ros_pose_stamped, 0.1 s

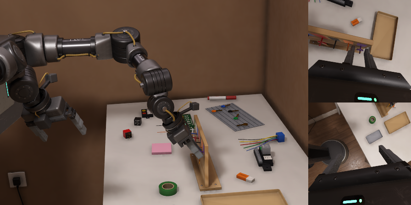R 382 -85 335, 20 47 -86, 97 1 24, 110. L 698 231 137, 53 17 -83, 30 -95 0, 28. Base. Camera 950 -1243 930, -24 89 -38, 97 24 -5
right_pose: {position: {x: 0.3824, y: -0.0853, z: 0.3351}, orientation: {x: -0.657, y: -0.706, z: -0.250, w: 0.088}}
right_gripper: {position: 0.1100}
left_pose: {position: {x: 0.6984, y: 0.2305, z: 0.1368}, orientation: {x: -0.945, y: -0.147, z: -0.288, w: 0.044}}
left_gripper: {position: 0.0285}
base: {forward: 0.0000, left: 0.0000, turn_left: 0.000}

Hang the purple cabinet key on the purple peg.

right_pose: {position: {x: 0.3823, y: -0.0853, z: 0.3352}, orientation: {x: -0.657, y: -0.706, z: -0.250, w: 0.088}}
left_pose: {position: {x: 0.6895, y: 0.2274, z: 0.1511}, orientation: {x: -0.945, y: -0.148, z: -0.289, w: 0.044}}
base: {forward: -0.0001, left: 0.0000, turn_left: 0.000}
